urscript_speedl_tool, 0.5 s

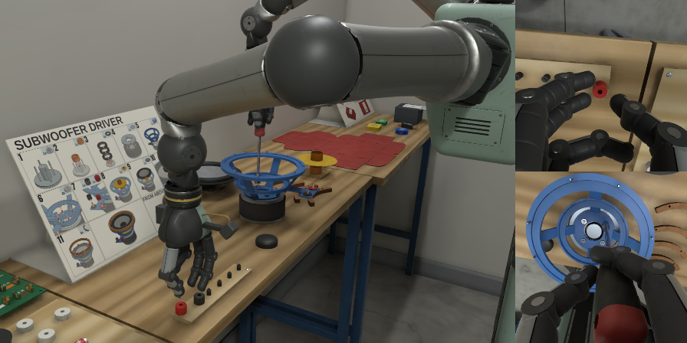R 13 283 1230, 6 100 -6, 23 4 97, 23, tips 0 -11 146, 23 -1 142, 0 29 151, -23 2 139. L -108 458 748, 1 100 -1, -48 0 -88, 18, tips 0 18 145, 23 -15 147, 0 -17 146, -23 20 108. Base. Camera 1380, 1 32 95, 100 -3 0

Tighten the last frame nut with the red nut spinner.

speedl(in_tool([-0.006, 0.001, -0.001, -0.14, -0.06, -1.89]), a=5) # right
rq_move(240) # right
set_thumb([0.000, 0.000, 0.000]) # right
set_index([0.000, 0.000, 0.000]) # right
set_middle([0.000, 0.000, 0.000]) # right
set_ring([0.000, 0.000, 0.000]) # right
speedl(in_tool([0.000, 0.000, 0.000, 0.00, 0.00, 0.00]), a=5) # left
rq_move(219) # left
set_thumb([0.000, 0.000, 0.000]) # left
set_index([0.000, 0.000, 0.000]) # left
set_middle([0.000, 0.000, 0.000]) # left
set_ring([0.000, 0.000, 0.000]) # left
set_base([0.000, 0.000, 0.000])
